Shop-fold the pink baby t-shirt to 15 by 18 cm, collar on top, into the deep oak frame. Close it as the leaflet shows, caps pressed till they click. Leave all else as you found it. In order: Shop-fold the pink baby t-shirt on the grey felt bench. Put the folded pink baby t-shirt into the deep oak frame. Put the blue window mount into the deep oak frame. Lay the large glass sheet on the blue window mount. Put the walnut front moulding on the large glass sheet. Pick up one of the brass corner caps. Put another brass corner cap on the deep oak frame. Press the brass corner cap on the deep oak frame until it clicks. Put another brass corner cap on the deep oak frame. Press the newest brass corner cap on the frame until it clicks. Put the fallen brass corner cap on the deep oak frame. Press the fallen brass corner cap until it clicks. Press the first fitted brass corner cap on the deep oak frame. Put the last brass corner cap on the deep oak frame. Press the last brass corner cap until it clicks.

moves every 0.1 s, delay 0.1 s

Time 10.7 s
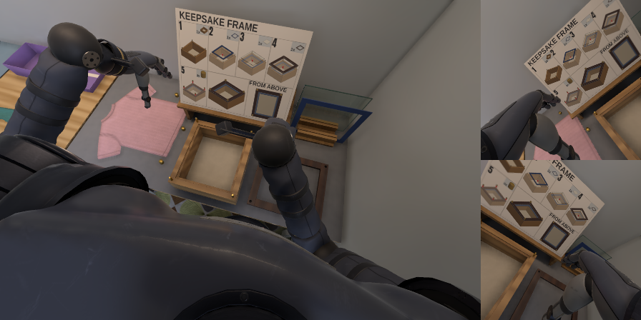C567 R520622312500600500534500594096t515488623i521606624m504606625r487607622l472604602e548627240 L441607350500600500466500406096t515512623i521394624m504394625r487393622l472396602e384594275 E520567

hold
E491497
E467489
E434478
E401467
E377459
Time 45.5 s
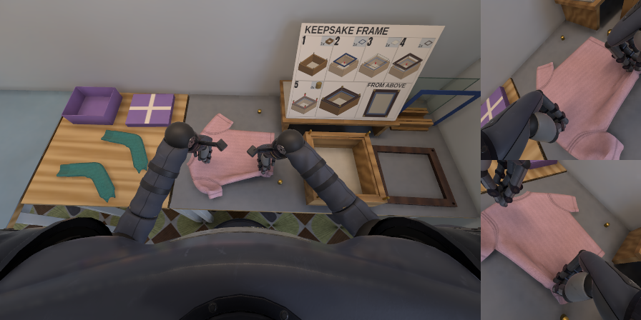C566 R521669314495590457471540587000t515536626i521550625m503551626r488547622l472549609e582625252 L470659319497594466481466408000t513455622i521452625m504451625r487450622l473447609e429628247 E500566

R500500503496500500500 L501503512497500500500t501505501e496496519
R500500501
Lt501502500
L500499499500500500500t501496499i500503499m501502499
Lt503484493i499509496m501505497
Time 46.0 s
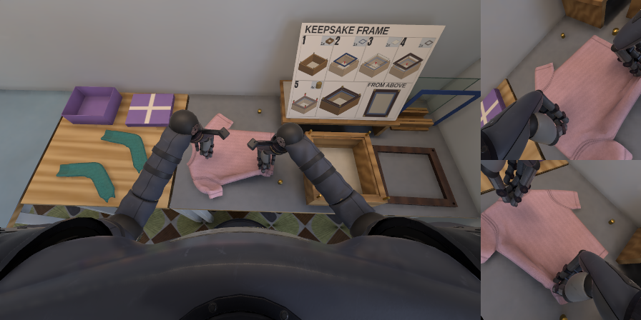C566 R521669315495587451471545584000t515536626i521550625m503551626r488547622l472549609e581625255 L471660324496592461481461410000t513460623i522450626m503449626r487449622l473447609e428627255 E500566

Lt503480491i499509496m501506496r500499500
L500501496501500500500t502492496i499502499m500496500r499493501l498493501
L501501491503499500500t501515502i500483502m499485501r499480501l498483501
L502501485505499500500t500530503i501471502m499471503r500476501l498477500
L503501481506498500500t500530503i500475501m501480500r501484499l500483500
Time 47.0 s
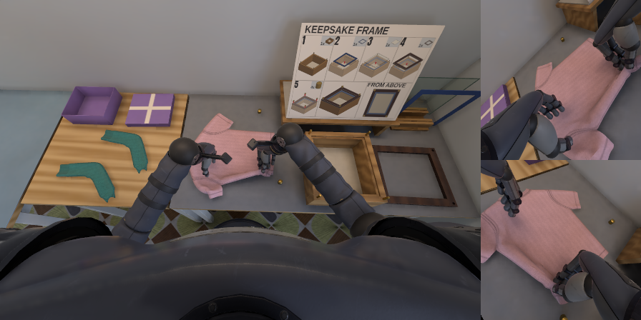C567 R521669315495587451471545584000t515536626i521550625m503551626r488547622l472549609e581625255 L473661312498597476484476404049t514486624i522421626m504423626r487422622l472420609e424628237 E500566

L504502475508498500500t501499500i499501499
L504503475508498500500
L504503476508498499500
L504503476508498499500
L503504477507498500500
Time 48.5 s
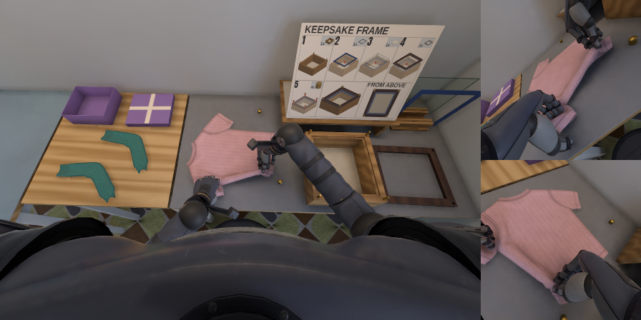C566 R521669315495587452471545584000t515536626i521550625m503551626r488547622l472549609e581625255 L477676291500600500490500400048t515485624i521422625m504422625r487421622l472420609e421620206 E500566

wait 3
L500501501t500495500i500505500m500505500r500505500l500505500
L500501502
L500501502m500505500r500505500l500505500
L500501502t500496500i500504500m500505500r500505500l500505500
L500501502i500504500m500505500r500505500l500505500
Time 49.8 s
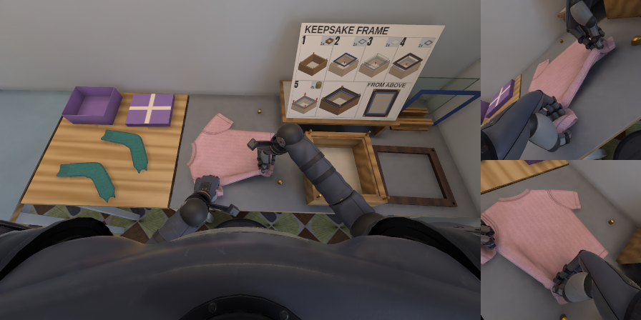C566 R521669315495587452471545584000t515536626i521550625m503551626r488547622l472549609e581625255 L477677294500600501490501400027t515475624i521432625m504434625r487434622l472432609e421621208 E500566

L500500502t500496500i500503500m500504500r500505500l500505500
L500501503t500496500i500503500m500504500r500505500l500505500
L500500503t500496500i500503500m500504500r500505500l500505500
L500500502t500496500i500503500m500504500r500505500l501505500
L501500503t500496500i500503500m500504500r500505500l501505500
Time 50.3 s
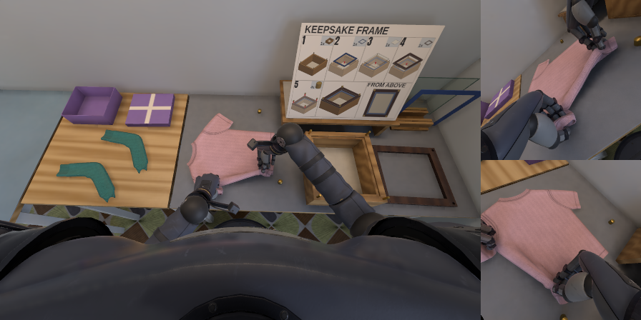C566 R521669315495587452471545584000t515536626i521550625m503551626r488547622l472549609e581625255 L477676295500600500490500400016t515470624i521437625m504440625r487441622l472440609e422622209 E500566

Lt500495500i500503500m500504500r500506500l500505500
Lt500495500i500503500m500504500r500506500l500505500
L500500501t500495500i500503501m500504500r500506500l500505500
Lt499495500i500503501m500505500r500505500l500505500
Lt499495500i500504500m500505500
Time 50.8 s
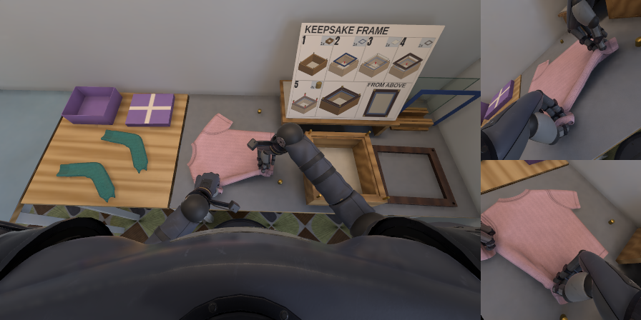C566 R521669315495587451471545584000t515536626i521550625m503551626r488547622l472549609e581625255 L477676296500600500490500400004t516463624i521442625m504446625r487450622l472448609e422622210 E500566

Lt500495500i500506500m500505500
Lt500493500i500506500m500506500
Lt500492499i500506499m500503499
Lt500495498i500506498
Lt501482494i500510497m501506497
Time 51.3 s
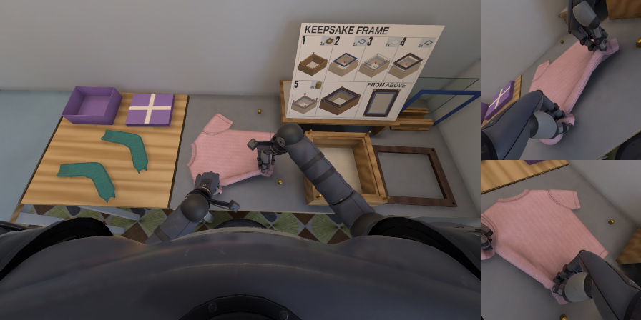C566 R521669315495587452471545584000t515536626i521550625m503551626r488547622l472549609e581625255 L477676296500600500490500400000t515462626i521447626m503449627r487453622l472451609e422622210 E500566

Lt503471488i499515494m502510496
Lt504463482i498520491m502512494
L500498500498500500500
L500495501497500500500
L500492503497500500500
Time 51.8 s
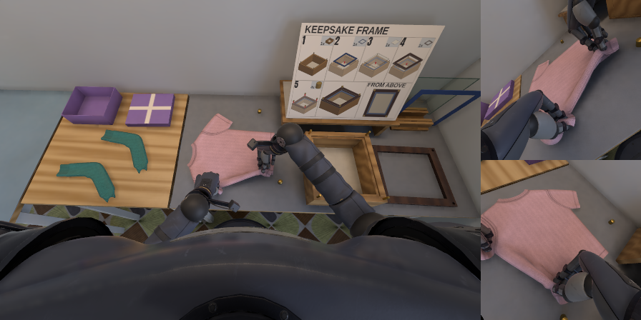C566 R521669315495587452471545584000t515536626i521550625m503551626r488547622l472549609e581625255 L477676296500600499490499400000t516460626i521448626m507449627r487453622l472451609e422622211 E500566

L501491505496500500500
L501490506496500500500e501504514
L501488507496500501500
L501486509496500501500
L502486510495500500500
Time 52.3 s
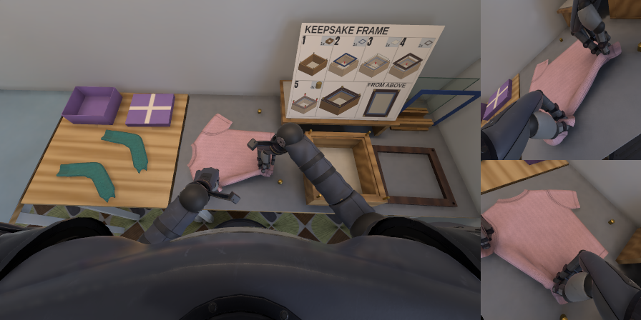C566 R521669315495587452471545584000t515536626i521550625m503551626r488547622l472549609e581625255 L477672298499600492490492401000t516460626i521447626m507449627r487453622l472451609e423624216 E500566

L501488511494500500500
L501487513495500500500
L502487515495500501500
L502488517494500501500
L503487520494500501500
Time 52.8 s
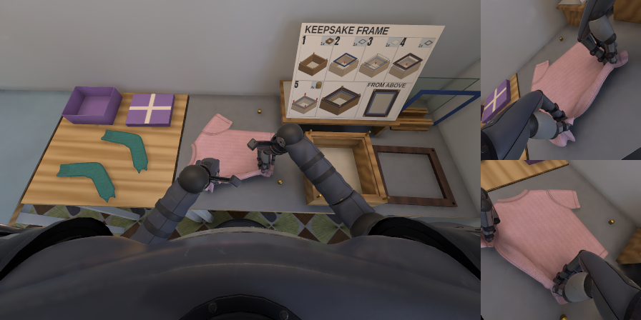C566 R521669315495587452471545584000t515536626i521550625m503551626r488547622l472549609e581625255 L478666303498598482491482402000t516460626i521447626m507449627r487453622l472451609e427627225 E500566

L503487523495500500500e504503536
L503488525495500500500e498500541
R500500501499500500500 L503488526495500500500e501499540
L504489527496500500500e502498539
L504491528496500500500e501496539
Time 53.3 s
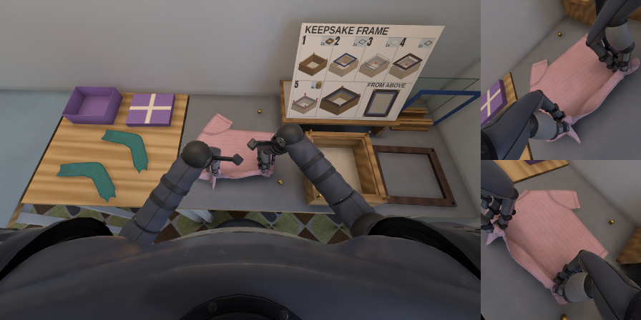C566 R522669315495587451471546584000t515536626i521550625m503551626r488547622l472549609e581625256 L478664311497595469491469405000t516462626i521449626m507449627r487453622l472451609e429629242 E500566

R501501500 L504493527496500501500e503495537
L503494525496500500500e503494533
L502493519e501495523
L502492513
L502492509502499500500
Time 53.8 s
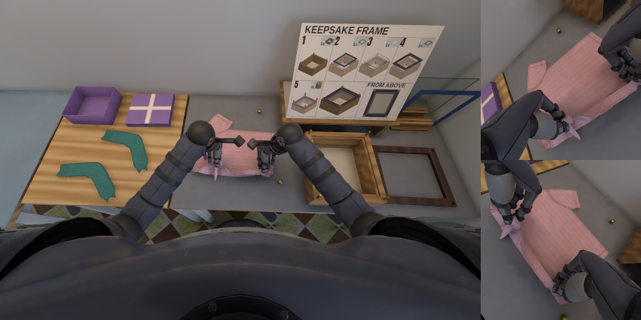C566 R521670315495587451471546584000t515536626i521550625m503551626r488547622l472549609e581625256 L479664319496592460490460409000t516462626i521449626m507449627r487453622l472451609e428627256 E500566

hold
hold
hold
hold
hold
hold
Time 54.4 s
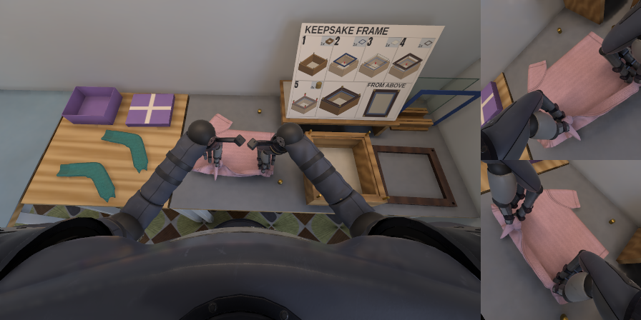C566 R522670315495587451471546584000t515536626i521550625m503551626r488547622l472549609e581625256 L479664319496592460491460409000t516462626i521449626m507449627r487453622l472451609e429627256 E500566

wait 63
L501492506
L500493503
L500495499
L499496495
L498497491
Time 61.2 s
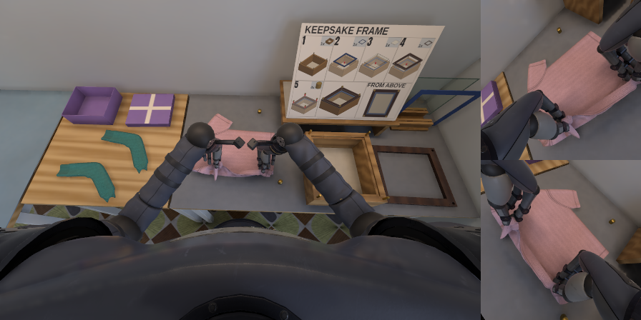C566 R521670315495587451471546584000t515536626i521550625m503551626r488547622l472549609e581625256 L479664317496592461491460409000t516462626i521449626m507449627r487453622l472451609e428627254 E500566

L497498488
L497498486
L498498486
L498498487
L498498489
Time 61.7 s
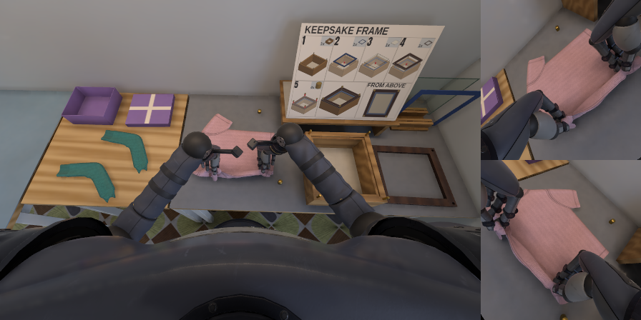C566 R521670315495587451471546584000t515536626i521550625m503551626r488547622l472549609e580625256 L477664310496592462491462408000t516462626i521448626m507449627r487453622l472451609e425627248 E500566

L499498492
L500499495
L500499497
hold
hold
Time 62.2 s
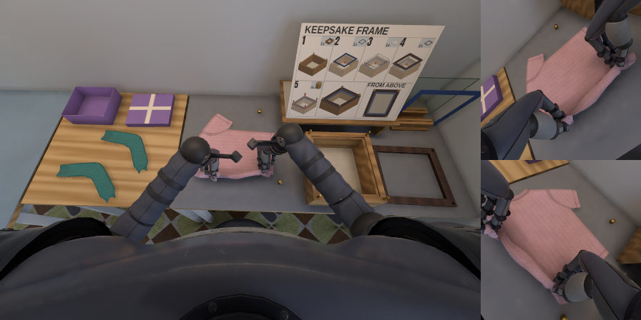C567 R521670315495587451471546584000t515536626i521550625m503551626r488547622l472549609e580625255 L477664307496592462491462408000t516462626i521448626m507449627r487453622l472451609e424627245 E500566

hold
L500493500
L500487500
L500490500
hold
hold
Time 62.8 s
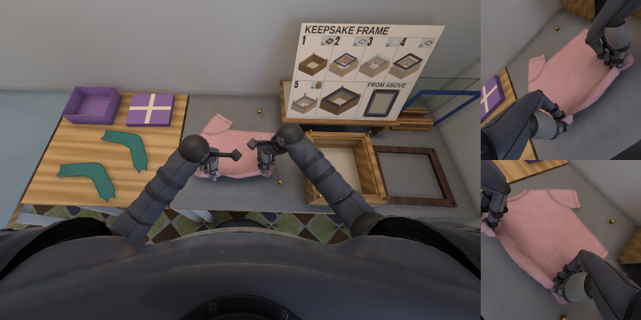C567 R521670315495587451471546584000t515536626i521550625m503551626r488547622l472549609e580625255 L477661307496592462491461408000t516462626i521448626m508448627r487453622l472451609e424627245 E500566

hold
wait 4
L500491500
L500487500
L501489500
L501492501
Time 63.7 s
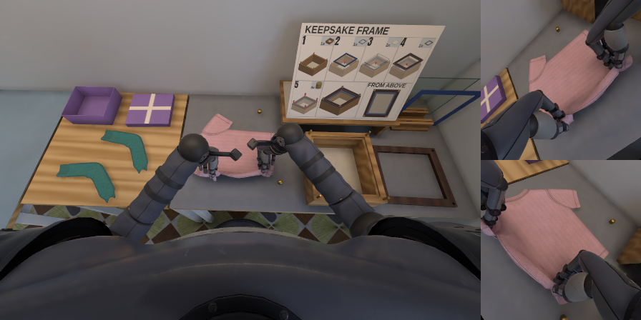C567 R521670315495587451471546584000t515536626i521550625m503551626r488547622l472549609e581625255 L477659307496592461491461408000t515461626i521447626m508446628r487453622l472451609e424627246 E500566

Lm497515492
hold
hold
hold
Lt506470485
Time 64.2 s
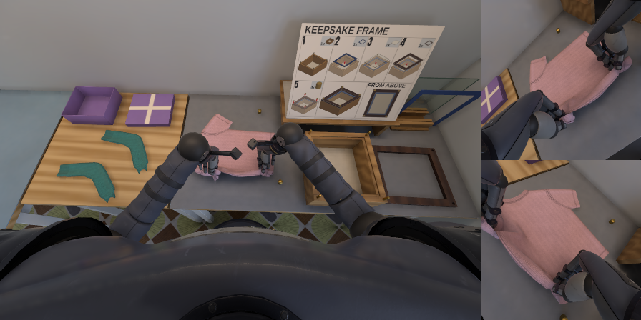C567 R521670315495587451471546584000t515536626i521550625m503551626r488547622l472549609e580625255 L477658307496592462491462408000t513455624i521445627m503453625r487453622l472451609e424627246 E500566

hold
hold
L500493500
L500490500
L501491500
hold
